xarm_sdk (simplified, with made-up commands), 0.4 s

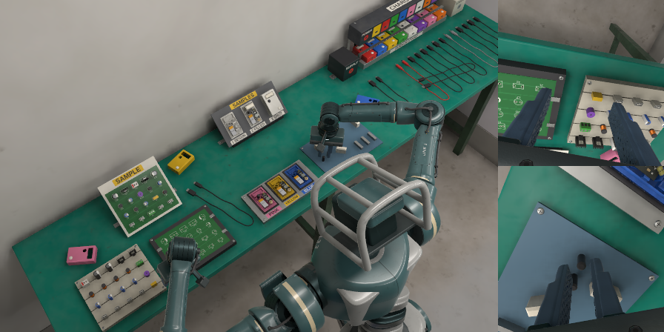R 454 -283 48, 0 0 -100, 71 71 0, 20. L 344 392 133, 22 13 -97, -1 99 14, 60. Base. Camera -282 543 1474, 49 -33 -81, -60 -80 -3
right.set_servo_cartesian([453.6, -283.5, 48.0, 180.0, -0.4, 134.9])
right.set_gripper_position(156)
left.set_servo_cartesian([344.0, 391.7, 132.7, 172.0, 12.4, 178.7])
left.set_gripper_position(466)
base.move(0.0, 0.0, 0.0)

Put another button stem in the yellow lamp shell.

right.set_servo_cartesian([455.2, -282.3, 45.0, 180.0, -0.3, 135.0])
left.set_servo_cartesian([343.8, 391.8, 132.5, 172.0, 12.4, 178.7])
base.move(0.1, -0.2, 0.0)
